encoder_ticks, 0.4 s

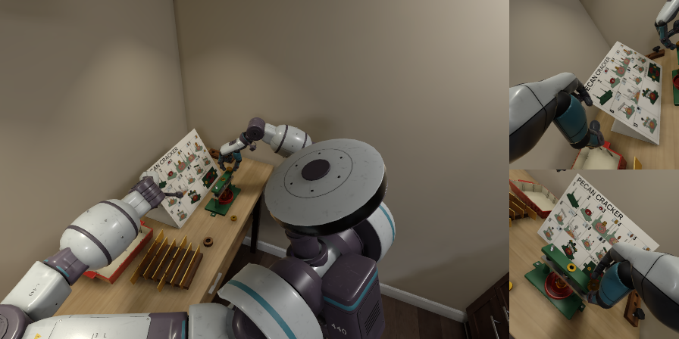R joints 75 62 -40 108 77 -70 -2, 718 -318 161, 0 0 -100, 80 60 0, 16, tips 19 34 154, 26 85 155, 9 55 88. L joints 119 52 -92 123 43 -56 59, 730 80 233, 33 -7 -94, -84 43 -32, 23, tips 24 -28 133, 25 -89 136, 9 -54 93. Torso joints 454. Base. Camera -61 406 1011, 51 -59 -63, -73 -68 6
2905,2752,1595,3272,2927,1247,2029,16,19,34,154,26,85,155,9,55,88,3402,2643,997,3447,2539,1410,2716,23,24,-28,133,25,-89,136,9,-54,93,454,0,0,2048

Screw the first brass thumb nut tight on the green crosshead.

2906,2752,1595,3272,2927,1247,2029,0,5,48,153,40,72,153,9,55,88,3402,2643,997,3447,2539,1410,2716,23,24,-28,133,25,-89,135,9,-55,92,454,0,0,2048
